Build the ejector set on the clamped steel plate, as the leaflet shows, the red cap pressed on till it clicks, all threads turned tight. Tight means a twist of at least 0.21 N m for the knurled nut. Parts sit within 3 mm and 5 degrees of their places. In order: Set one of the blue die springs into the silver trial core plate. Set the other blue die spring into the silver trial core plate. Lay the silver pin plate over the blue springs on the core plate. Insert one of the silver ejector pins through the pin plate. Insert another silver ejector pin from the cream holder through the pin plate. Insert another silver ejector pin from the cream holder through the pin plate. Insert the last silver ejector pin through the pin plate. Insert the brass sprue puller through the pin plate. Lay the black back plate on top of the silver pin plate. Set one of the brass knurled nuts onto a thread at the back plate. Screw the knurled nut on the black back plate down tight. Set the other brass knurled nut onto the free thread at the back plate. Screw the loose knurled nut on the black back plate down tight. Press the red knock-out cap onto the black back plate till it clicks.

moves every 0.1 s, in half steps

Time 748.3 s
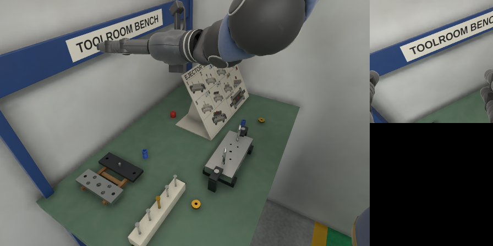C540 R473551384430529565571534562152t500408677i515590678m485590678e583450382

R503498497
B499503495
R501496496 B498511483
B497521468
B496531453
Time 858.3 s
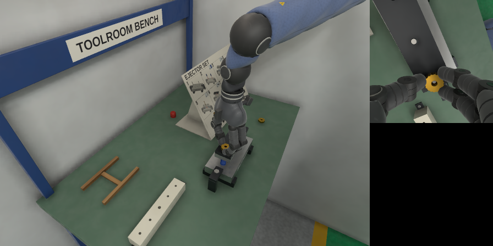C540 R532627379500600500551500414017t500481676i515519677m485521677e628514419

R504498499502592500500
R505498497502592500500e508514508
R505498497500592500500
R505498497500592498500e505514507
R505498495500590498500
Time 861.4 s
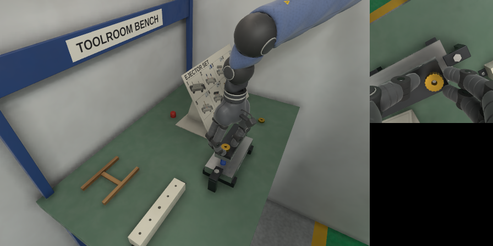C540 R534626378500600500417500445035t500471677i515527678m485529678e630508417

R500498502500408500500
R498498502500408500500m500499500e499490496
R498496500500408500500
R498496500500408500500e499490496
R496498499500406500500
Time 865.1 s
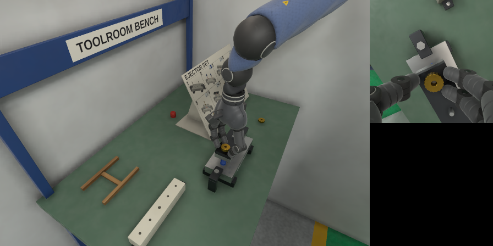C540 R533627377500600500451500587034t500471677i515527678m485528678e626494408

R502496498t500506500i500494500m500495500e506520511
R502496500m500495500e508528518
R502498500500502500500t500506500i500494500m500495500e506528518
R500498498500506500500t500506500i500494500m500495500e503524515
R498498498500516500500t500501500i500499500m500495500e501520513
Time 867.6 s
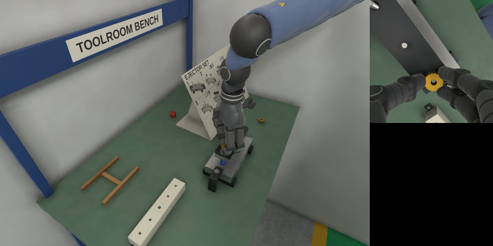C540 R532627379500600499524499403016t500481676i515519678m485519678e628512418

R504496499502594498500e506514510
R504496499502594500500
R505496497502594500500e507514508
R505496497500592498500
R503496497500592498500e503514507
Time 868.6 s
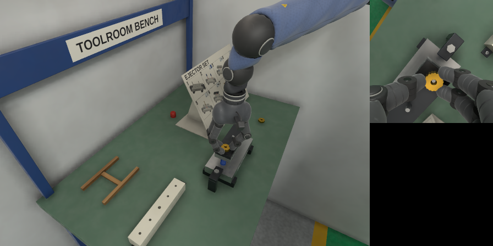C540 R533628378500600499400500499016t500481676i515519678m485519678e630518421

R499496496502594498500e499512506
R499496496502590498500e498502502
R499496496500574500500e502480492
R499496496500554500500e503462484
R500496498500528500500
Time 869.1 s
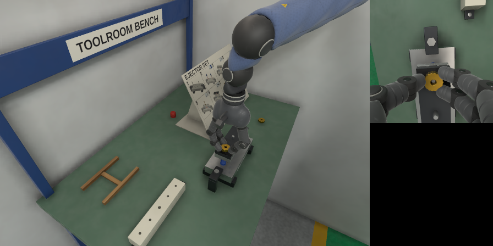C540 R533628378500600500421500561016t500480676i515519678m485518677e629514420

R500496498500508500500t500515494i500487496m500489496
Rt500513495i500489497m500491497
Rt500515494i500487496m500489496
Rt500512496i500490497m500492497
R500496498t500504499i500497499m500498499
R500494498500494500500t500499500i500501500m500501500
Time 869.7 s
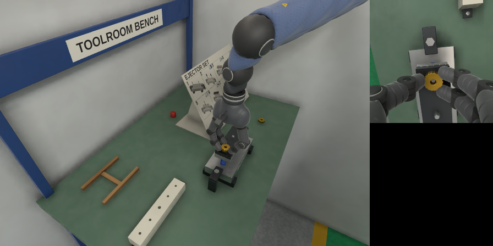C540 R533627378500600500422500563018t500479677i515520678m485519678e629514419

R500494498500474500500t500498500i500502500m500502500e500494498
R500494498500452500500t500497500i500503500m500503500
R502494498500430500500t500496499i500504499m500505500
R502496498500416500500t500493499i500507499m500508500e503492497
R500496498500410500500t500495499m500507500
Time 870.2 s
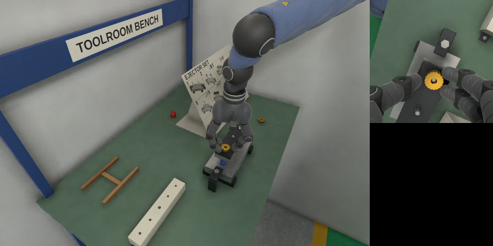C540 R533627378500600500401500517029t500474676i515525678m485524678e629511418

R500496498500408500500t500497500i500503500m500503500e503490497
R500498500500408500500
R500498500500408502500i500499500e503490495
R500498500500408502500
R500496500500408500500
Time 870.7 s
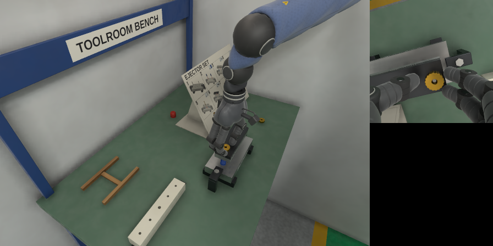C540 R533627379500600500431500428035t500471676i515528678m485528678e630508417

R498496498500408500500e497490495
R497498497500408500500
R498498498500408500500e497488493
R498496498500408500500
R497496497500408502500e499488494
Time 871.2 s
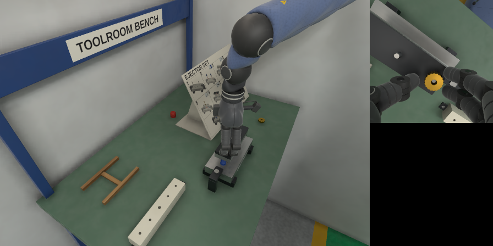C540 R532627379500600500513500401035t500471676i515527678m485528678e628504414

R498498498500408500500
R498496498500408500500
R497496495500406502500e499490494
R499498496500406502500
R499496494500404500500e496486491
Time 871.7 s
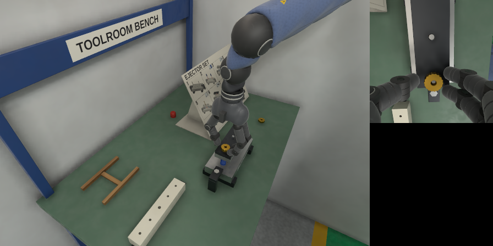C540 R532627379500600500586500449035t500471676i515527678m485528678e627500412

R499498494500404500500
R499498494500404500500e498486491
R501496496500404500500
R499496496500404500500e500486492
R501498494498404502500
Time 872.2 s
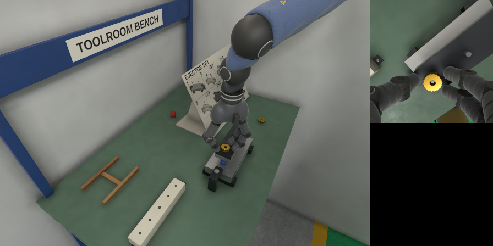C540 R532627378500600500592500538035t500471676i515527678m485528678e626495409

R501496494498404502500e500486490
R501496496500404500500
R501496494500404500500
R503498495500404502500e502488492
R503498497500404502500
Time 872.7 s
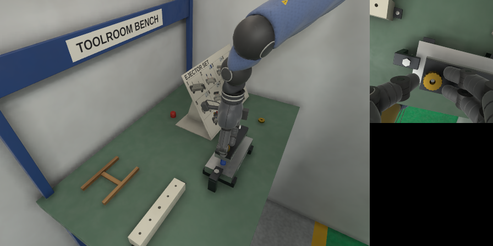C540 R532627378500600500525500597035t500471676i515527678m485528678e626490405

R503498497500406500500
R503500497500408500500
R502500498500422500500e507518514
R502500498500438500500e514552538
R502500498500464500500
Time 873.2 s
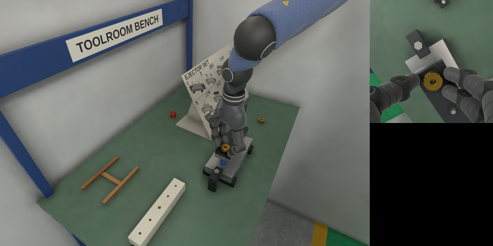C540 R533628378500600500454500589035t500471676i515527678m485528678e626493408

R500498498500488500500e503520515
hold
hold
hold
hold
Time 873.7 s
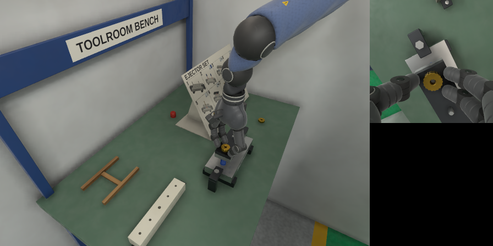C540 R533627378500600500452500588035t500471676i515527678m485528678e627495409

Rt500504500i500496500m500496500e504514509
Re505524515
R500498498500502500500t500504500i500496500m500496500e504526517
R500498498500506500500t500504500i500496500m500496500e505524515
R499496496500516500500t500504500i500496500m500496500
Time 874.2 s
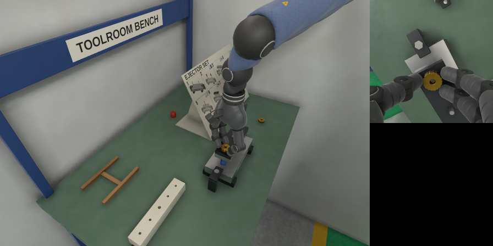C540 R533627378500600500456500590024t500476676i515522678m485522678e628499412

R499496496500530500500t500501500i500496500m500496500
R499498496500556500500t500499500i500496500m500496500
R498498498500582500500t500503499i500499499m500499499
R498498498502592498500t500511497i500494498m500493498e500516510
R498498498502594498500t500517494i500489496m500489496
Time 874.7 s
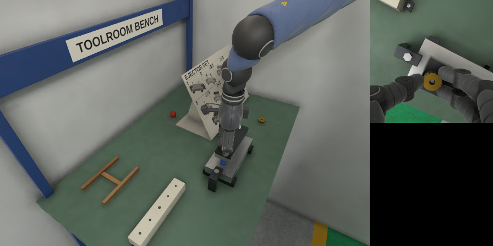C540 R532627378500600500521500598018t500478676i515519677m485519677e628503414

R497498497500594500500t500519492i500487495m500488495e500516508
R498498500500594500500i500486495m500487495
R500496502502594498500
R500496502502594498500e502516509
R500498500500592500500t500518493e503510505
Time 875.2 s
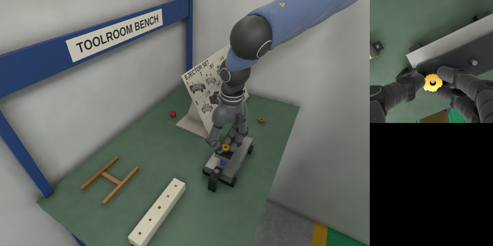C540 R532628378500600500590500544016t500479676i515518677m485518677e627507416

R500496502500592500500e504500501
R500496502502590500500
R500498502502590498500e501512506
R502498502500594498500
R502496502502594500500e505514507
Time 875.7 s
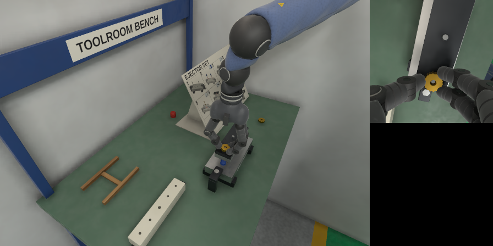C540 R532628379500600500591500458016t500480676i515518677m485519677e627509417

R502496502502594500500
R504498501500594498500e504516509
R504498501500594498500
R504498501502594500500e507516508
R504496499502594500500
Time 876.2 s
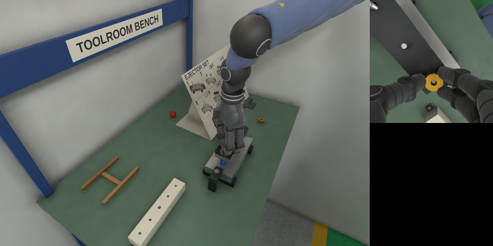C540 R532628379500600500532500405016t500481676i515519677m485519677e629512419

R504496499502594498500t500516494i500486495m500485495
R504498499500594498500e503514507
R505498497500594500500
R505498497502592500500e505516507
R503498497502592498500
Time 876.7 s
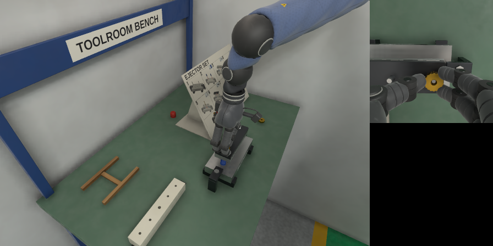C540 R533628379500600500438500421016t500481676i515519678m485519677e630516420

R503498497500594498500e499512504
R503498497500594498500
R503498497502594498500
R501498496502594500500e503512505
R501498496500594500500
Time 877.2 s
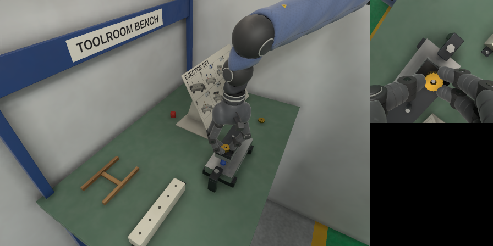C540 R533628378499600500400499500016t500480676i515519677m485519677e629518421

R501498496500594498500e501512506
R501498496500590498500e500504502
R501498496502574500500e502480492
R500498498502554500500e501464486
R500498498500528500500
